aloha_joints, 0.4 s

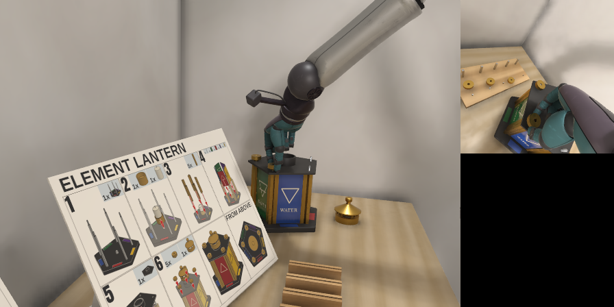R joints 16 27 7 107 -59 38 99, 533 -164 965, 0 0 -100, 45 -89 0, 9, tips 13 31 125, 16 65 126, 6 45 70, -10 42 61, -22 40 55. Torso joints 684. Base. Camera 432 821 1255, 20 -94 -26, -98 -21 3
[0.273, 0.467, 0.127, 1.860, -1.033, 0.668, 1.727, 0.09, 0.013, 0.031, 0.125, 0.016, 0.065, 0.126, 0.006, 0.045, 0.070, -0.010, 0.042, 0.061, -0.022, 0.040, 0.055, 0.684, 0.000, 0.000, 0.000]

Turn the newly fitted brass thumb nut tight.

[0.273, 0.467, 0.127, 1.859, -1.031, 0.669, 1.726, 0.16, 0.011, 0.026, 0.124, 0.018, 0.068, 0.125, 0.006, 0.045, 0.070, -0.010, 0.042, 0.061, -0.022, 0.040, 0.055, 0.684, 0.000, 0.000, 0.000]
